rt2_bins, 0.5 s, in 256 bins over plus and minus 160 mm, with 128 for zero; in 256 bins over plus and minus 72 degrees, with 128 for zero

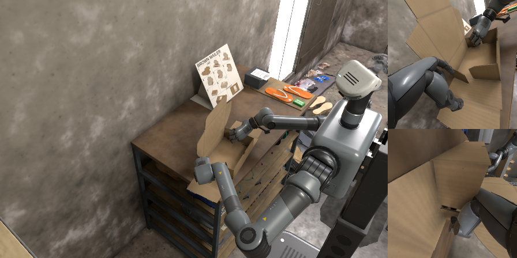R 566 -115 23, 79 5 -61, -7 100 -1, 0, tips 12 31 107, 24 45 104, 6 45 64, -14 43 55. L 500 190 74, 3 -26 -97, -72 66 -20, 46, tips 17 -4 122, 27 -89 124, 6 -44 75, -13 -40 67. Base. Camera -35 1011 1249, 44 -59 -68, -80 -59 0

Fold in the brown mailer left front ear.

0 128 128 128 128 128 128 255 128 128 128 128 128 128 128 128 128 128 128 128 127 115 107 127 128 128 131 128 128 128 128 128 128 128 128 128 128 128 128 128 128 128
